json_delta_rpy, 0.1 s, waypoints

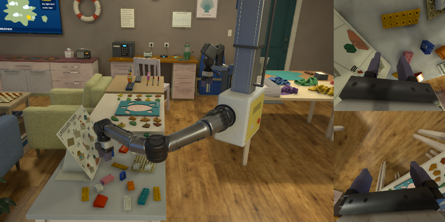R 420 -420 292, 0 0 -100, 0 100 0, 94. L 506 590 92, -1 0 -100, -98 18 1, 42. Base. Camera -439 1446 832, 51 -78 -36, -83 -56 2

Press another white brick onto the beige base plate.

{"right": {"position": {"x": 0.0, "y": 0.6, "z": -0.1}}, "left": {"position": {"x": -50.1, "y": 79.2, "z": -20.1}, "rotation": {"roll": 0.0, "pitch": 0.0, "yaw": -3.0}, "grip": 0.50}, "base": {"forward": 0.3, "left": -0.4, "turn_left": 0.0}}
